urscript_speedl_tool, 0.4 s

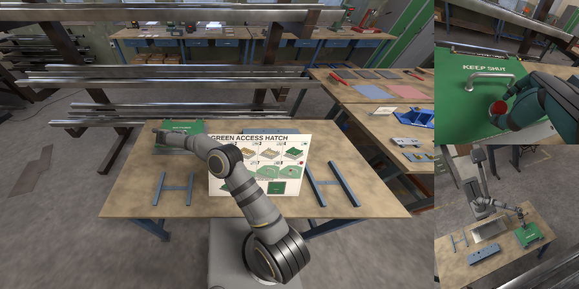R -221 599 564, -31 90 29, 64 -2 77, 19, tips 12 17 104, 13 61 105, 6 36 58. Base. Head 0 49. Camera 677, 0 75 66, 100 0 0

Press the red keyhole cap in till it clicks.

speedl(in_tool([0.012, -0.005, -0.027, 0.04, -0.01, 0.03]), a=5)
rq_move(195)
set_thumb([0.000, 0.000, 0.000])
set_index([0.000, 0.000, 0.000])
set_middle([-0.001, 0.000, 0.003])
set_base([0.000, 0.000, 0.000])
set_head([0.00, 0.00])
